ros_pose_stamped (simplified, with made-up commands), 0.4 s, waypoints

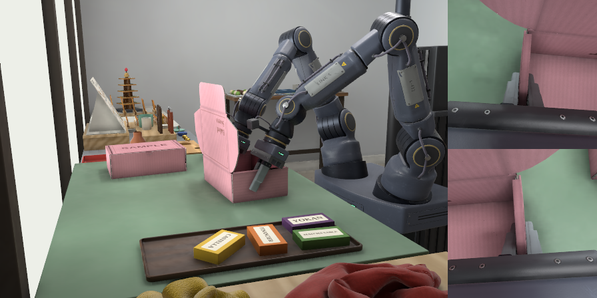R 541 -118 28, 49 0 -87, 0 -100 0, 9. L 540 122 41, 50 1 -86, 0 -100 0, 10. Base. Camera 985 1124 377, -33 -92 -21, -94 35 -2
right_pose: {position: {x: 0.5414, y: -0.1184, z: 0.0280}, orientation: {x: 0.968, y: 0.001, z: 0.252, w: 0.000}}
right_gripper: {position: 0.0094}
left_pose: {position: {x: 0.5401, y: 0.1216, z: 0.0407}, orientation: {x: -0.965, y: -0.001, z: -0.260, w: 0.003}}
left_gripper: {position: 0.0096}
base: {forward: 0.0000, left: 0.0000, turn_left: 0.000}

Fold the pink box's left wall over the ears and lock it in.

right_pose: {position: {x: 0.5424, y: -0.1170, z: 0.0269}, orientation: {x: 0.966, y: 0.005, z: 0.258, w: -0.002}}
right_gripper: {position: 0.0085}
left_pose: {position: {x: 0.5386, y: 0.1219, z: 0.0197}, orientation: {x: -0.964, y: 0.010, z: -0.259, w: 0.052}}
left_gripper: {position: 0.0084}
base: {forward: 0.0001, left: 0.0000, turn_left: 0.000}
